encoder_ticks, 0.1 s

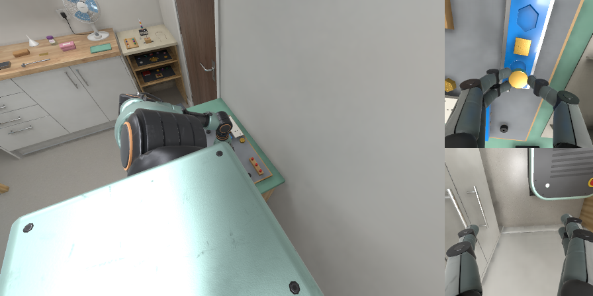R joints -6 2 32 0 -24 -88, 184 -266 628, 3 -4 -100, 2 100 -4, 126, tips 0 -75 146, 12 74 147, -12 74 147. L joints -31 62 97 59 -62 14, 295 515 941, 0 0 -100, -99 -13 0, 23, tips 0 21 145, 12 -20 147, -12 -19 146. Torso joints 930. Base. Head 65 54. Camera 82 67 1682, 25 53 -81, 90 -43 0
1976,2070,2417,2043,1773,1044,126,0,-75,146,12,74,147,-12,74,147,1700,2752,3146,2718,1338,2203,23,0,21,145,12,-20,147,-12,-19,146,930,0,0,2048,2784,2662

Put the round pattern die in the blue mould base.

1976,2070,2415,2043,1773,1044,126,0,-75,146,12,74,147,-12,74,147,1730,2696,3124,2677,1315,2180,8,0,9,141,12,-10,143,-12,-10,143,930,0,0,2048,2784,2662
